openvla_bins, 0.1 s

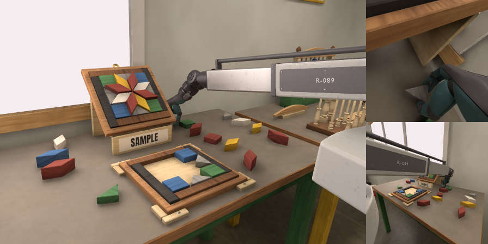R -60 1 1225, -5 94 34, -94 -16 29, 34, tips 15 19 121, 24 72 123, 6 64 122, -8 30 75, -17 31 67. Base. Camera 1281, 5 -94 -34

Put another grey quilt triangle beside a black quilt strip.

128 127 128 128 128 128 50 129 129 128 127 126 127 128 128 128 128 128 127 128 128 127 128 128 128
